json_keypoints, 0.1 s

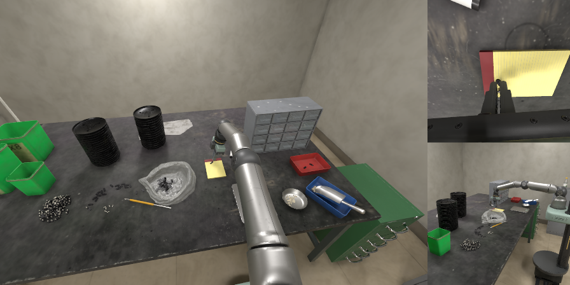R 765 5 44, -2 25 -97, -100 -8 0, 4. Base. Camera 17 136 789, 76 -13 -64, -17 -99 0
{"arm": {"points": [767.8, -24.6, 160.2, 776.9, 6.3, 44.0, 753.1, 4.4, 44.1]}, "base": [0.0, 0.0, 0.000]}

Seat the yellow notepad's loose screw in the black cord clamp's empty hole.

{"arm": {"points": [768.4, -24.6, 159.9, 775.7, 6.0, 43.7, 755.5, 4.3, 43.7]}, "base": [0.0, 0.1, 0.000]}
